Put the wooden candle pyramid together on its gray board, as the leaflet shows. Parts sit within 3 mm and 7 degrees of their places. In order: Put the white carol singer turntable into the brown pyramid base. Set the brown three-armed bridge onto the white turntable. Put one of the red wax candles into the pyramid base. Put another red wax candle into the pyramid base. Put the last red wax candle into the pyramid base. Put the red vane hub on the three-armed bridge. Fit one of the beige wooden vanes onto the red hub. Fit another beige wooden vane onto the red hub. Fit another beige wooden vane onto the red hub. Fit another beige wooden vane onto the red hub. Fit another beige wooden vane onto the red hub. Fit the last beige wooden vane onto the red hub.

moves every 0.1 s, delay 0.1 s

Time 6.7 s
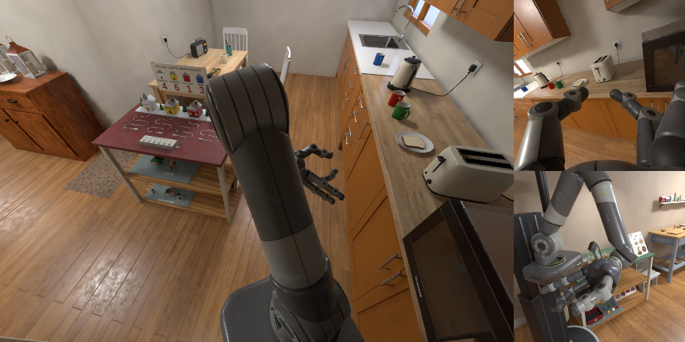C547 R564627376598507518514538409038t500469676i530625657m500529678r470625657e496537315

B545502554
B550503559
B555503565
B559504570
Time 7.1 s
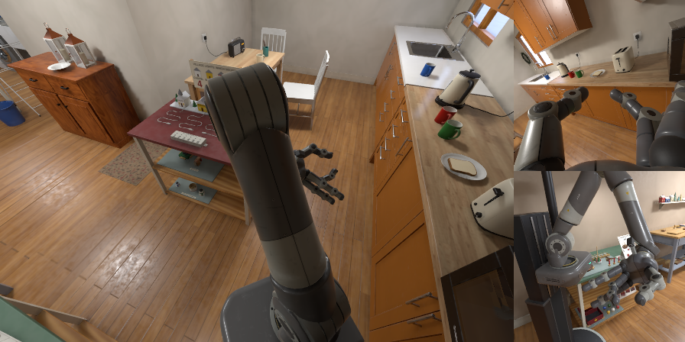C547 R564627376598507518514538408038t500469676i530625657m500529678r470625657e497537313

R499500501 B563505574
B565505576
B567505577
B567505578
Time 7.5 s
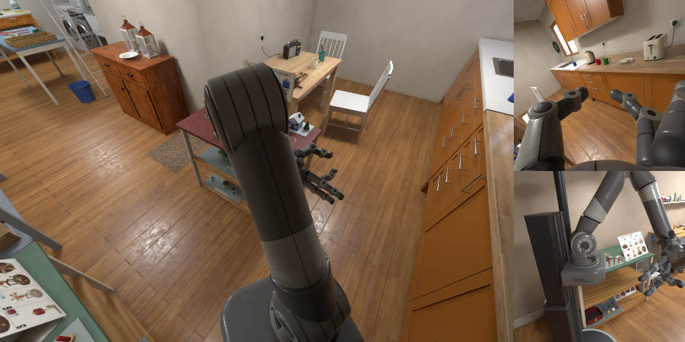C547 R564627376598507518514538408038t500469676i530625657m500529678r470625657e494537315

B567505578
B566505576
B563505573
B559504569
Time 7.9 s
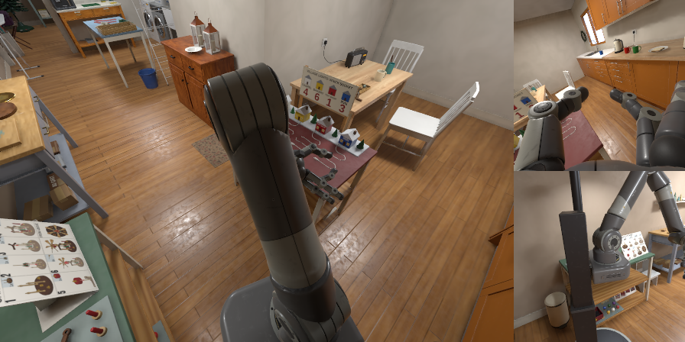C547 R564627376598507518514538408038t500469676i530625657m500529678r470625657e497537313

B556504564
B551504560
B546503553
B539502544
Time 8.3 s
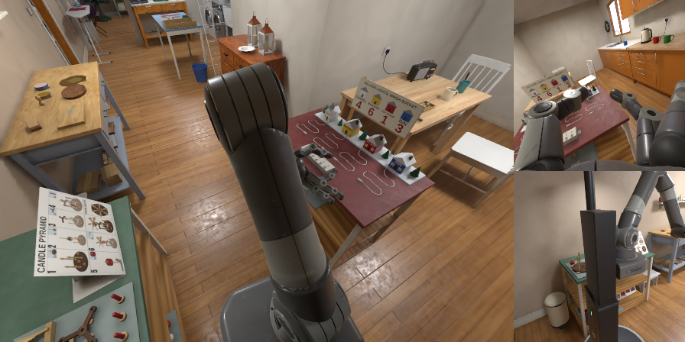C547 R564627376598507518514538408038t500469676i530625657m500529678r470625657e497537313

B532502537
B526502530
R501499498 B518501520
B510501510
